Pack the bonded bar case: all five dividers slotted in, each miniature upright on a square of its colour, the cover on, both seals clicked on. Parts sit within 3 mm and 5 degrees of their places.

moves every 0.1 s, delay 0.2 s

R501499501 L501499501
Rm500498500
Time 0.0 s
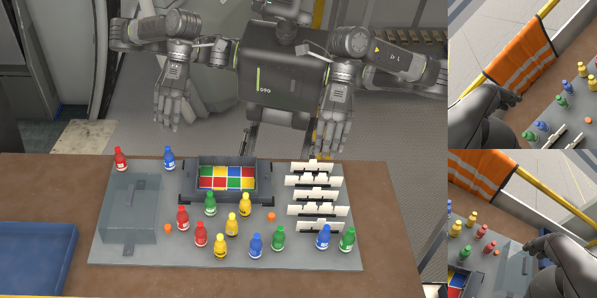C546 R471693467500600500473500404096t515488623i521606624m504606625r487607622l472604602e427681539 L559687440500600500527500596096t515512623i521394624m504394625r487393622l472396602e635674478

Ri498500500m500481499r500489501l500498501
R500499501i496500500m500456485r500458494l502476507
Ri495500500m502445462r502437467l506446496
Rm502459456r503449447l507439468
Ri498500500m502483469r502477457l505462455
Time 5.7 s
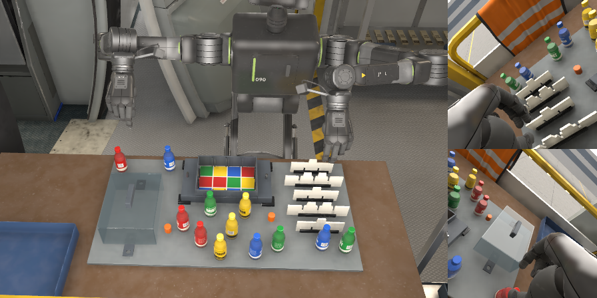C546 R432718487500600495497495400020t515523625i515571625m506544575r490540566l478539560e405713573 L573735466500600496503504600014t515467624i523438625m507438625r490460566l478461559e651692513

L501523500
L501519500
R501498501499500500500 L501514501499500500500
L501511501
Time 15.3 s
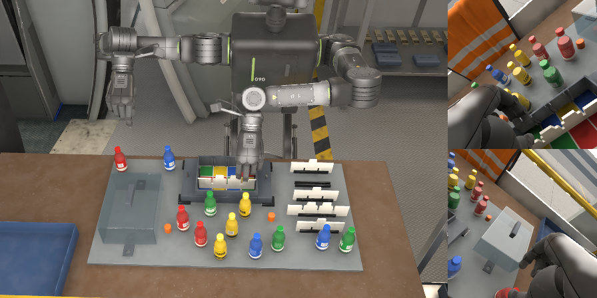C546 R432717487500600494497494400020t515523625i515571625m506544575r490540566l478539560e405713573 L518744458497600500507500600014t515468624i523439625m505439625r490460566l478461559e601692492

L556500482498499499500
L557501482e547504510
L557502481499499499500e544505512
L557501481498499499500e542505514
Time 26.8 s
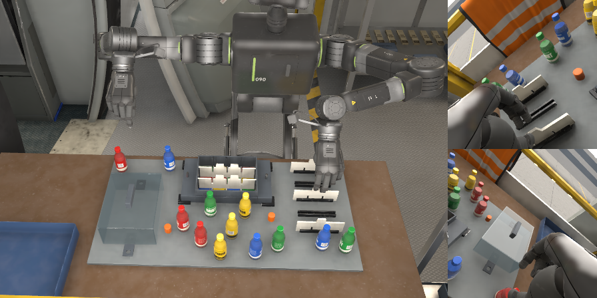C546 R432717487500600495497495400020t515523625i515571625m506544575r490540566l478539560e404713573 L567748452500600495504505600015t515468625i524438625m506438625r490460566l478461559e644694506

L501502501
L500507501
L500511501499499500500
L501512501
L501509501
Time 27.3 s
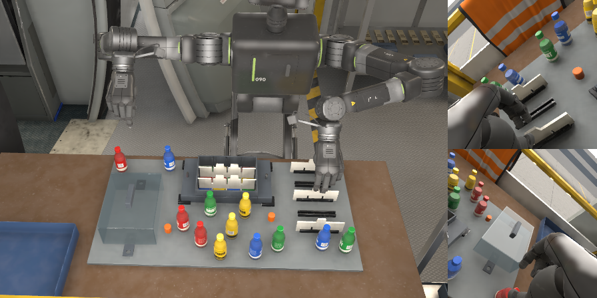C546 R433717487500600494497494400020t515523625i515571625m506544575r490540566l478539560e405713573 L567751452500600494503506600015t515468625i524438625m506438625r490460566l478461559e644695505

L501504501500500500500
L501501501
hold
hold
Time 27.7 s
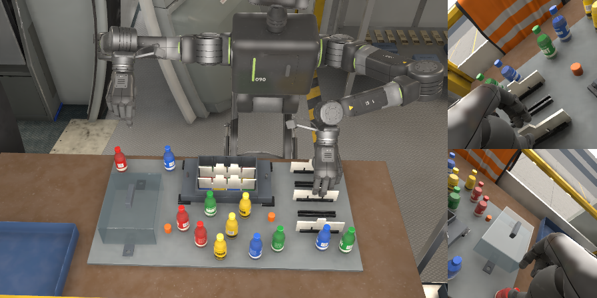C546 R433717487500600494497494400020t515523625i515571625m506544575r490540566l478539560e405713573 L567753452500600494503506600015t515468625i524438625m506438625r490460566l478461559e644696505

Lt500494500i498503500m499503500
hold
Lt500493499m499503500
Lt501495499i499503500m499504500
Li499503500
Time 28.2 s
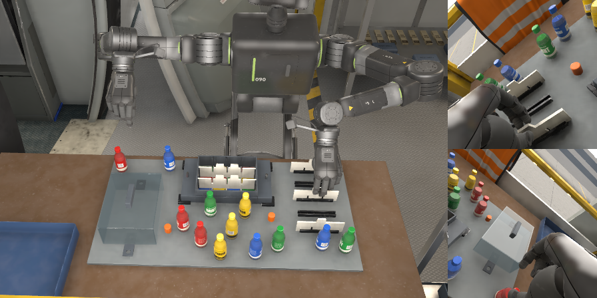C546 R433717487500600494497494400020t515523625i515571625m506544575r490540566l478539560e405713573 L567754452500600494503506600006t515462624i522441625m505441625r490460566l478461559e644697505

Lm499504499
Lt500497499i500503499m499505498
Lt500496499i500504499m499505497
Lt500494499i500503500m500506498
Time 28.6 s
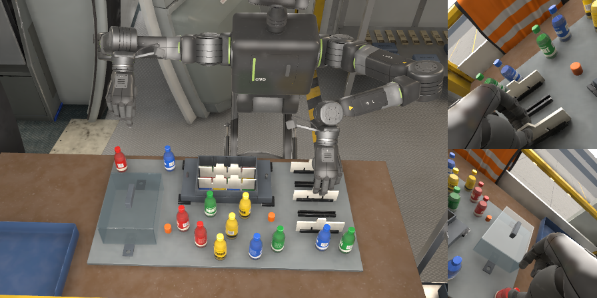C546 R433717487500600494497494400020t515523625i515571625m506544575r490540566l478539560e405713573 L567754452500600494503506600002t516461624i521444625m504444625r490460566l478461559e644697505

Lt500492499i500503500m501505498
Lt500491498i500503500
Lt500490497i499506498m501506497
hold
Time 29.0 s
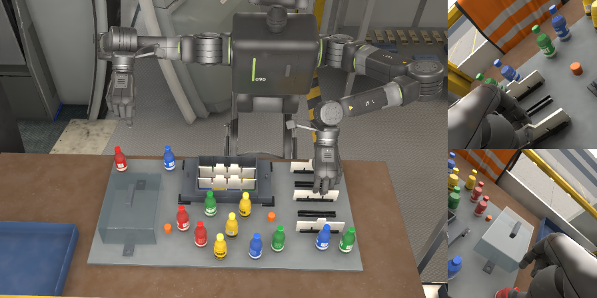C546 R433717487500600494497494400020t515523625i515571625m506544575r490540566l478539560e405713573 L567753452500600494503506600000t515460625i521445626m504445625r490460566l478461559e644697505

L501496500
L501488501t499499498i500502499m500504498
L498475501t498501499m500506497
L492461502t498501499i501503499m501506497e492479502
L480454505t499496497i501504498m501506497e481473498
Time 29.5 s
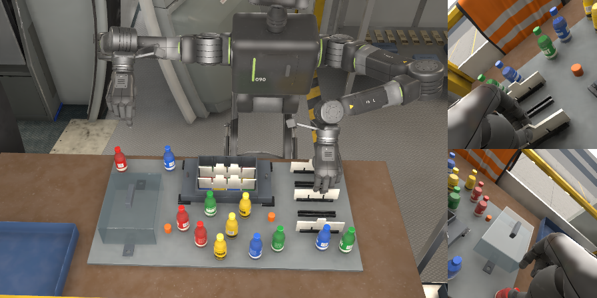C546 R433717487500600494497494400020t515523625i515571625m506544575r490540566l478539560e405713573 L567748452500600494503506600001t514463625i521446625m504448624r490460566l478461559e644695505

L466456508t500491497i500505498e470472493
L458466510500503500500t500487496i499505498m500503498
L457476510501509500500
L463486509501514500500
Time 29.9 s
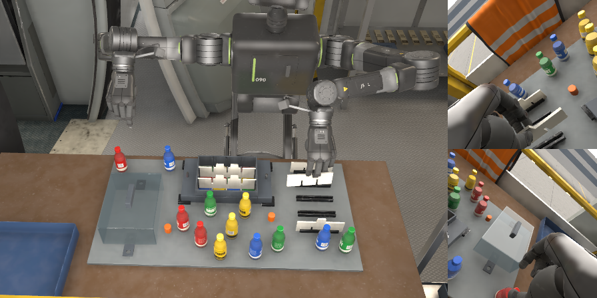C546 R432717487500600494497494400020t515523625i515571625m506544575r490540566l478539560e405714573 L555733455500600494504506600000t514463624i521447624m504449623r490460566l478461559e634685503

L471491507501518501500t499495499i500502499m500500501
L476494506501520501500t499495500i499503499
L477496505501521501500t499496500i499505498e494503496
L476497505500522501500t500494499i499506498m500502499
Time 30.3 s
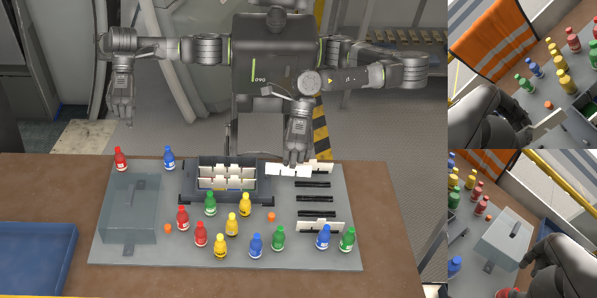C546 R433717487500600494497494400020t515523625i515571625m506544575r490540566l478539560e405714573 L542729457499600496526504596001t514462625i521446625m504446625r490460566l478461559e628685501

L476498506500521501500t501490498m500503498
L476498506501521501500t502486496i500506498m500504498
L476498506501521501500
L477499505501521501500
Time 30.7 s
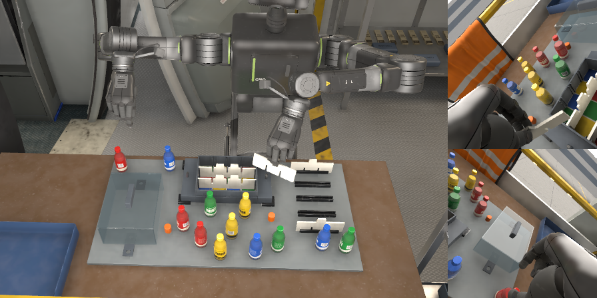C546 R433717487500600494497494400020t515523625i515571625m506544575r490540566l478539560e405714573 L532729459497600497553504585000t514461625i521447625m504446625r490460566l478461559e625687498

L476499506501521501500t500500499i500501499m500503498
L477499506501521501500t499502499
L477500506501521501500t499502499i500502499m501504497
L477500506501521501500t500498498i500504498m501505497e481510492
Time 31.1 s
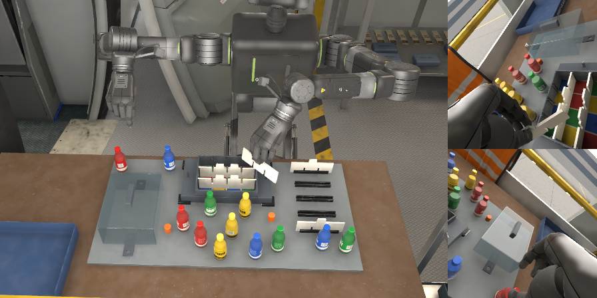C546 R432717487500600494497494400020t515523625i515571625m506544575r490540566l478539560e405714573 L521729462496600501577503564002t514464625i521447624m504447624r490460566l478461559e620691495

L476501506501521500500t501492497i500504499e477509492
L476500506500521500500t502487496i500504499m500503499e478511493
L476502506500521501500e474513492
L477501506501521501500t500495500i499500500m499498501
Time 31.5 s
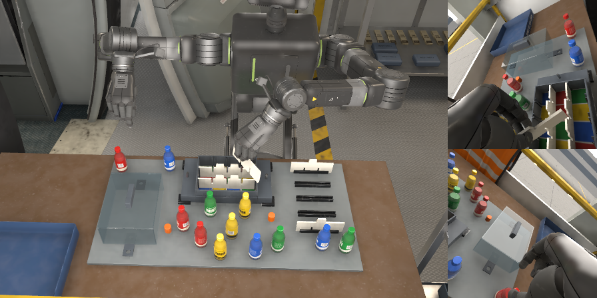C546 R433717487500600495497495400020t515523625i515571625m506544575r490540566l478539560e405714573 L513730463497600503590502543000t514464624i521448624m505449623r490460566l478461559e611696492

L477502506501520501500t500497500i499501499m499498501
L476501505501521501500t500496500m499498501
L476502505500521501500t501494500i500503499m500500501
L477503506501521501500t502492499i500504499m501502500
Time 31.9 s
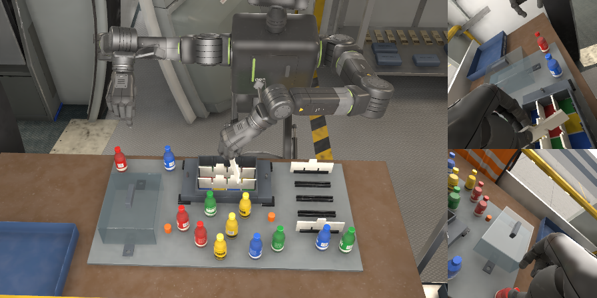C546 R433717487500600494497494400020t515523625i515571625m506544575r490540566l478539560e405714573 L503730465497600505599503516002t514463625i521447624m503446624r490460566l478461559e600701490

L478504506500520501500t503489497m501504499e464506501
L481507505500516500500e468500503
L485510504500509500500e477496503
L491510503500504500500t500500498i500504498m500502498e489496503
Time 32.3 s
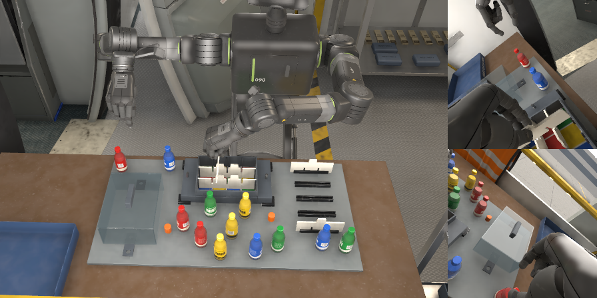C546 R432717487500600494497494400020t515523625i515571625m506544575r490540566l478539560e405713573 L494733467497600507599503489000t515461625i521446625m504446625r490460566l478461559e587704490

L497505502t499502499
Lt499502499i500506498m500503498
Lt501495497m500503498
Lt502488496m500504498
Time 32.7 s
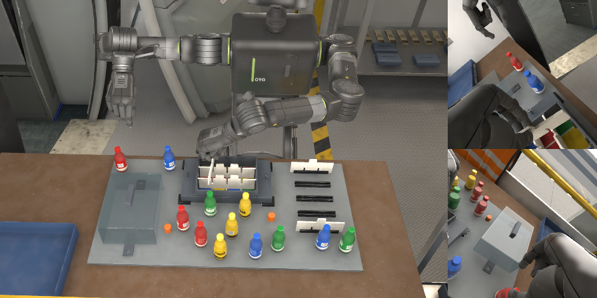C546 R433717487500600494497494400020t515523625i515571625m506544575r490540566l478539560e405713573 L491735468498600507599503485002t514465625i521449624m504447624r490460566l478461559e585703490

Lt502489497i499502499
L500499501500498499500
L500499501501496497500t500497501i499499500m500499501e494493502
L499498501501494495500
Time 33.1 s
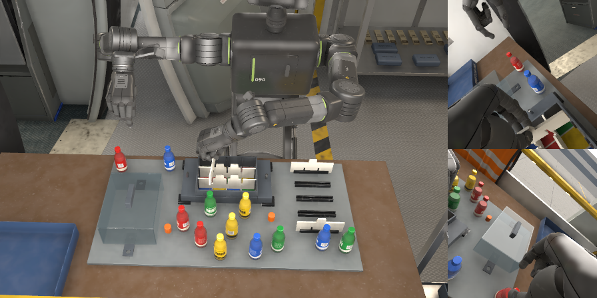C546 R433717487500600494497494400020t515523625i515571625m506544575r490540566l478539560e405713573 L491736468498600507599503486000t514463624i521448624m504448623r490460566l478461559e585703490

L498498501501492494500i501501499m501499501
L498498501501492495500t502492499i501503499
L499499501501494496500t502488496i501504498m501502499
L500502501i500505499m500504498
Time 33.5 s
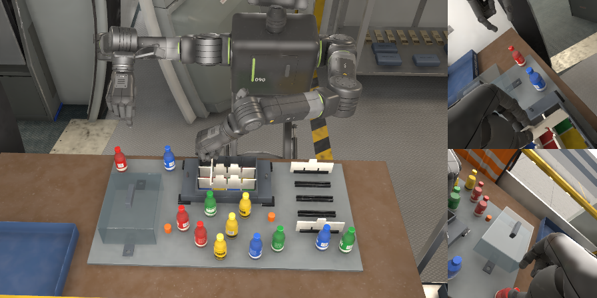C546 R432717487500600494497494400020t515523625i515571625m506544575r490540566l478539560e405713573 L490735468505599509600496496001t514462625i521446624m505446625r490460566l478461559e582699492

L501507501500499499500
L501509501t500497498i499504499
L501509501i498506498
L501507501t500495497m500505497
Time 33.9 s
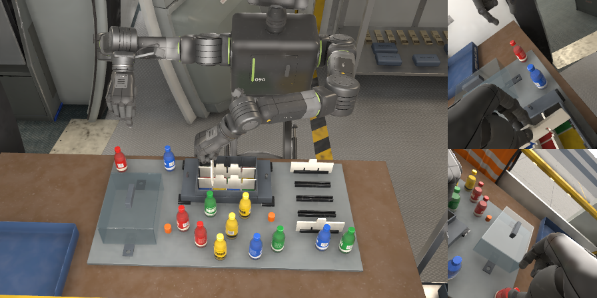C546 R433717487500600494497494400020t515523625i515571625m506544575r490540566l478539560e405713573 L490738468506599510600494498001t515462625i522447625m505447624r490460566l478461559e581700492

L501505501t501491496i499505498m500505497
L501502500t501486496i500503499
L501502498t500490497i500501499
L502503499499500500500e500497501
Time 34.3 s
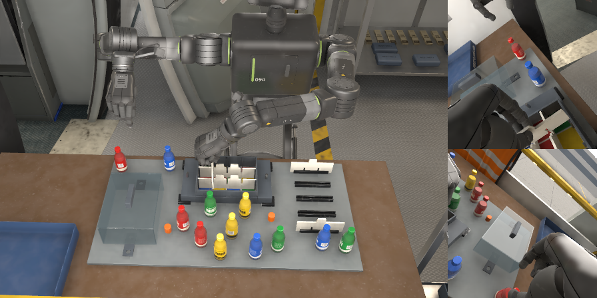C546 R433717487500600494497494400020t515523625i515571625m506544575r490540566l478539560e405713573 L490740468506599510600494498000t515463624i520448625m504448623r490460566l478461559e582701491

L502504500497500500500e501497500
L502504500496500500500e503497500
L502505500496500500500
L502508501496500500500
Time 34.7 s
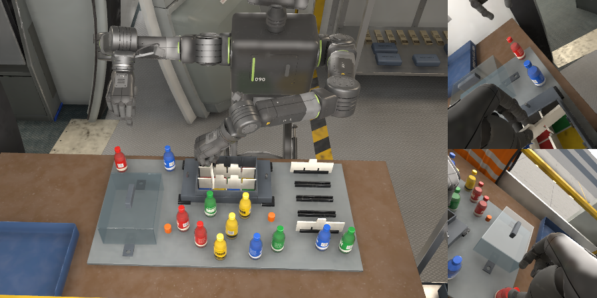C546 R432717488500600494497494400020t515523625i515571625m506544575r490540566l478539560e405713573 L490741468506600507600494498000t516462624i520446625m504448623r490460566l478461559e582700491

L502512502496500500500
L502520502t498496499i501503499m500499501
L502524501t498496500i501504499
L502523501t498496500
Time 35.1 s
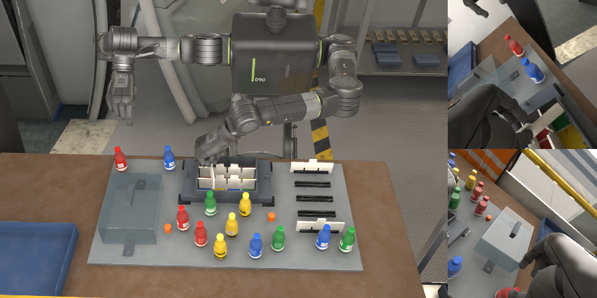C546 R433717487500600494497494400020t515523625i515571625m506544575r490540566l478539560e405714572 L490745469506600502600494498000t515462624i521446625m504448623r490460566l478461559e584701491

L501518501t498496500m499499501
L501510502t499492499i499504499m499500501
L502505502t501488497
hold
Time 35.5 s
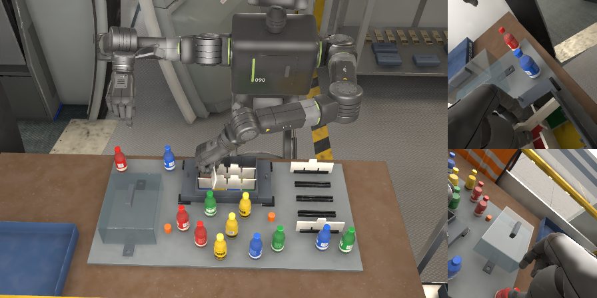C546 R432717487500600494497494400020t515523625i515571625m506544575r490540566l478539560e405714572 L490752469506600502600494498001t513462625i521446625m503447625r490460566l478461559e585704490

hold
Lt500501499i500504499m501502499
L502501501t500502499m501502498
L502497501t500502499
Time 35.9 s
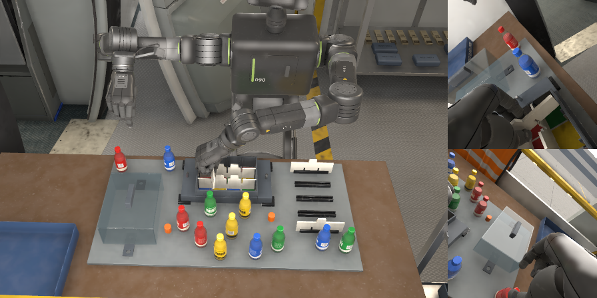C546 R432717487500600494497494400020t515523625i515571625m506544575r490540566l478539560e405714572 L490752469506600502600494498002t513462625i521445626m504447625r490460566l478461559e585704490

L500494502500501499500t500498498m501502498
L498492503500503498500t502492497
L496495504500505495500t503487496i500503499m500501500
L494496504501508493500
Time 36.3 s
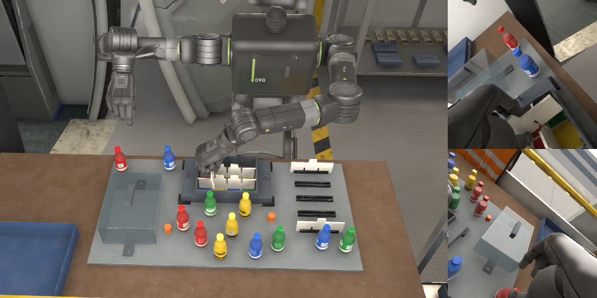C546 R433717487500600494497494400020t515523625i515571625m506544575r490540566l478539560e405714572 L490750469507600502600493497001t513464624i521447625m505448623r490460566l478461559e583704490

L494498504501508493500t501495500m499500500
L496499503501506495500t501497501m499502500
L499499502m499503499
L501499502500501499500t502494499m500505498
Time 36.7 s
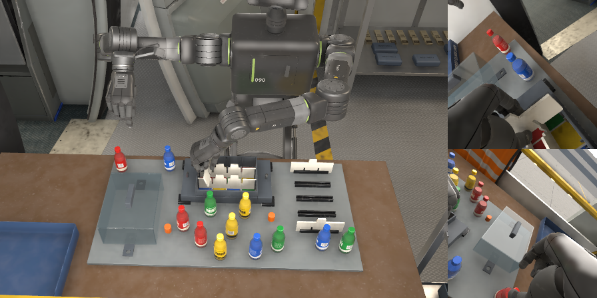C546 R432717487500600494497494400020t515523625i515571625m506544575r490540566l478539560e405714573 L487750470517599503598484487001t514463625i522447625m504447624r490460566l478461559e575704492

Lt503489497m501505497
L501499501t503488496
hold
L501499501500500501500
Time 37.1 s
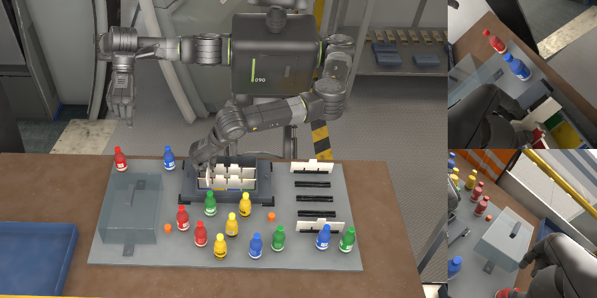C546 R433717487500600494497494400020t515523625i515571625m506544575r490540566l478539560e405714572 L488750470517598502598483486000t515462625i522446625m504448624r490460566l478461559e574704493

L501499501499499502500
L501499501498498504500
L500500501497498506500e512497498
L501500502496498507500
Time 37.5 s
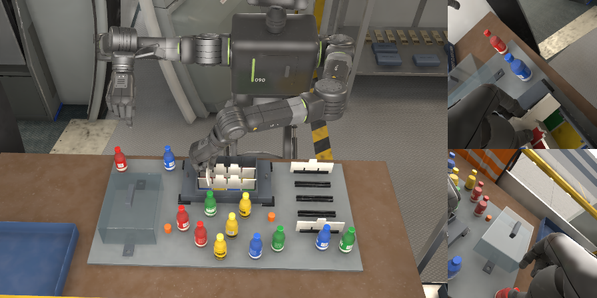C546 R432717487500600494497494400020t515523625i515571625m506544575r490540566l478539560e405714572 L487750470514599501598486488000t515461625i522446626m504448624r490460566l478461559e576704492

L501501502
L501501502
L500501501
hold
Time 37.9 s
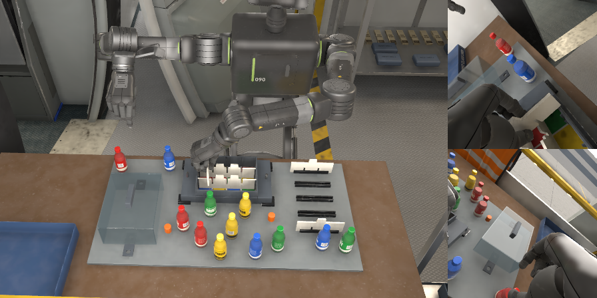C546 R433717487500600494497494400020t515523625i515571625m506544575r490540566l478539560e405713573 L487751470509600498599491490000t515461625i522446626m504448624r490460566l478461559e580703491

hold
hold
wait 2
L502499501501500503500
L503500501501500506500
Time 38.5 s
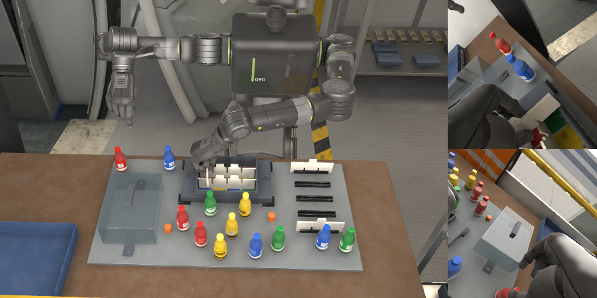C546 R433717487500600494497494400020t515523625i515571625m506544575r490540566l478539560e405713573 L487751470509600498599491490000t515461625i522446626m504448624r490460566l478461559e580703491

hold
hold
L501498501
hold
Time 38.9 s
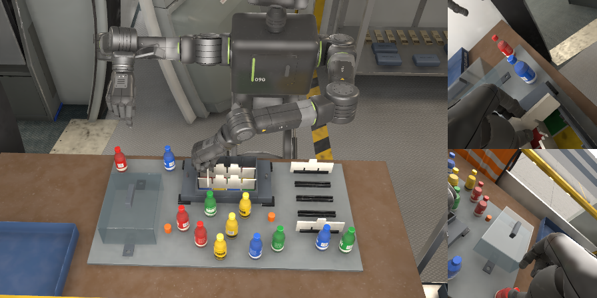C546 R433717487500600494497494400020t515523625i515571625m506544575r490540566l478539560e405713573 L487751470504600499599496490000t515461625i522446626m504448624r490460566l478461559e583705490

hold
Lt500499499i500502499m501500500
Lt499500500i500501500m500501500
Lt500501500i500499500m500499500
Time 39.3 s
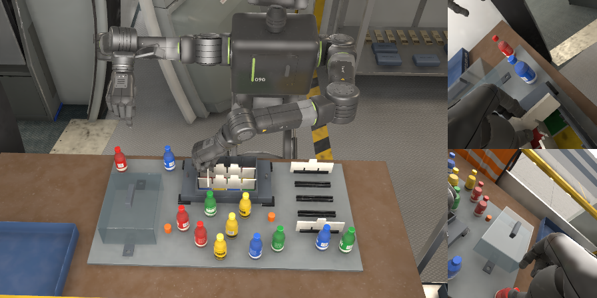C546 R432717487500600494497494400020t515523625i515571625m506544575r490540566l478539560e405713573 L487751470504600499599496490000t515462625i522446626m504448624r490460566l478461559e583705490

Lt500501500i500498500m499498500
L501495501500498501500t500501500i500497500m499497500
L501491501500497503500t500502500i499497500m499497500
L501487502500495504500t500505500i500494500m501494501
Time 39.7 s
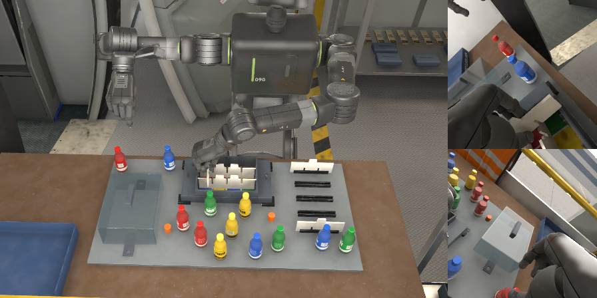C546 R432717487500600494497494400020t515523625i515571625m506544575r490540566l478539560e405713573 L487751470503600499599497491005t515464625i522444626m504446624r490460566l478461559e583705490

L502485502500495504500t500504499i501495500m502495501
L502483502501494504500i502497500m502496501
L502483502501494504500
L502485502500495503500m501499500
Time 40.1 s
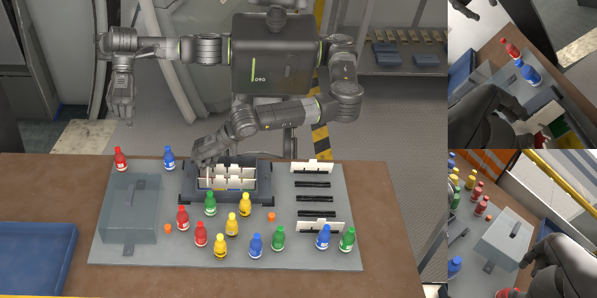C546 R433717487500600494497494400020t515523625i515571625m506544575r490540566l478539560e405713573 L487746470499600500600501496014t515468625i522439626m505440625r490460566l478461559e587702490

L502488502500496503500m501499500
L501493502
L501497501500499501500
hold
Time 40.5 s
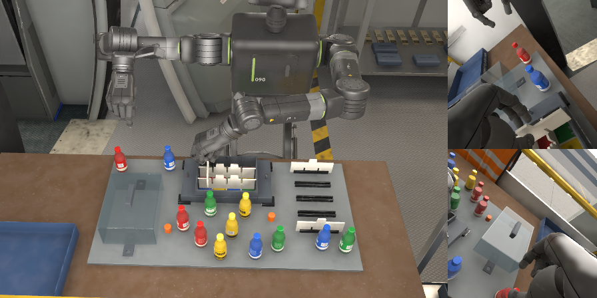C546 R433717487500600494497494400020t515523625i515571625m506544575r490540566l478539560e405713573 L487741471494600500600506503015t515468624i523438626m506439625r490460566l478461559e589700490

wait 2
Lt500496500i498503500m499503500
hold
Lt500495500m499503500
Lt501494500i499503500m499504500
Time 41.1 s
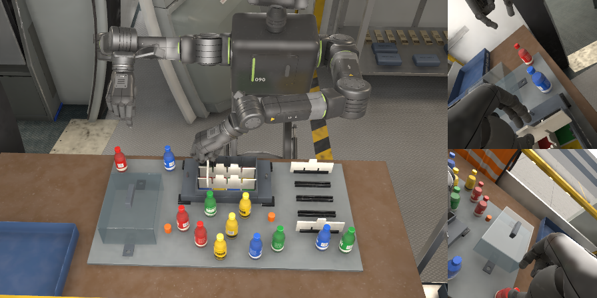C546 R433717487500600494497494400020t515523625i515571625m506544575r490540566l478539560e405713573 L487741471494600500600506503012t515467624i522440626m506440625r490460566l478461559e589700490

Lt501494499i500504499m499504499
Lt501496500i500504499m499504499
Lt500497499i500505498m500505498
Lt500495499i499504499
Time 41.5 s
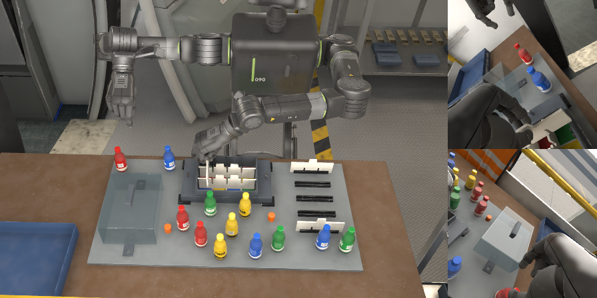C546 R433717487500600494497494400020t515523625i515571625m506544575r490540566l478539560e405713573 L487741471494600500600506503002t516461624i521443625m504444625r490460566l478461559e589700490

Lt500493498m500505498
Lt500490497
Lt500489497m500505498
Li500504499
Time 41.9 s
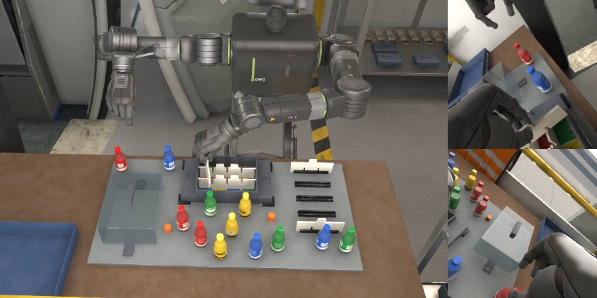C546 R433717487500600494497494400020t515523625i515571625m506544575r490540566l478539560e405713573 L487741471494600500600506503000t516461624i521444625m504446624r490460566l478461559e589700490

hold
L501496501
L501491501
L502488500500501499500
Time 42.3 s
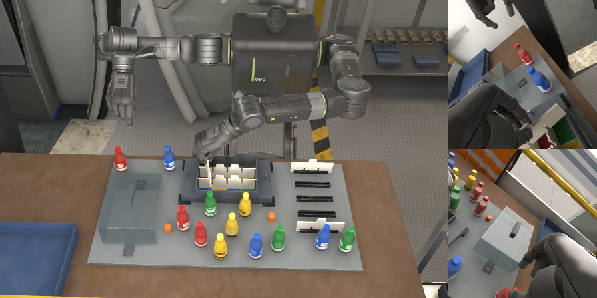C546 R433717487500600494497494400020t515523625i515571625m506544575r490540566l478539560e405713573 L487741471494600500600506503000t516459625i521444626m504446625r490460566l478461559e589700490

L504488498501505499500
L507490496502509498500
L509492495504513498500
L509494495504513498500
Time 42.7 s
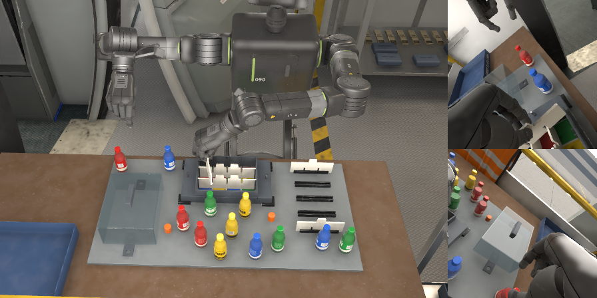C546 R433717487500600494497494400020t515523625i515571625m506544575r490540566l478539560e405713573 L488737470495600501600505499000t516459625i521444626m504446625r490460566l478461559e588700490

L507496497503510499500
L504497499501506499500
hold
hold
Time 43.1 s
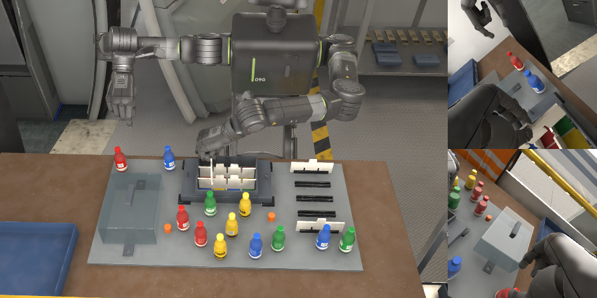C546 R432717487500600495497495400020t515523625i515571625m506544575r490540566l478539560e405713573 L491736468498600506599503484000t516459625i521444626m504446625r490460566l478461559e584702490

hold
L502502500501502501500
L503506500502503502500e499505499
L502509500502502502500
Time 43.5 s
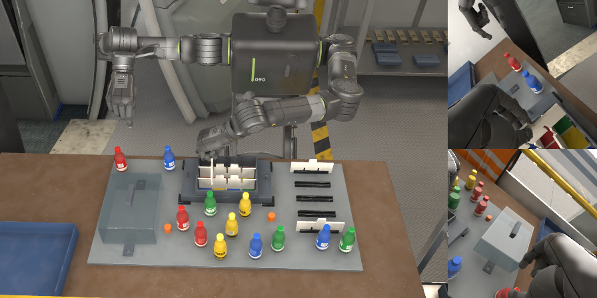C546 R433717487500600494497494400020t515523625i515571625m506544575r490540566l478539560e405713573 L491736468499600506598503482000t516459625i521444626m504446625r490460566l478461559e584703490

L502508501
L501507502
L501505501
L501503500
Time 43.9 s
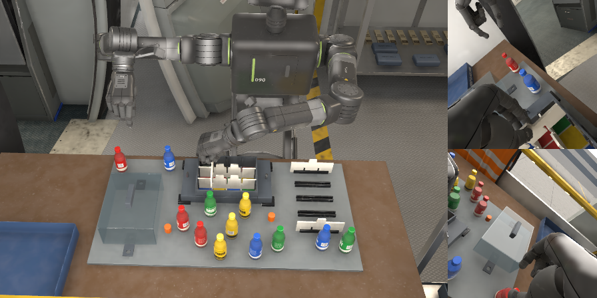C546 R433717487500600494497494400020t515523625i515571625m506544575r490540566l478539560e405714573 L491740468497600508598505480000t516459625i521444626m504446625r490460566l478461559e585705490

L501502499
L501502500499500500500
L501502501498500500500
L502502503497500500500
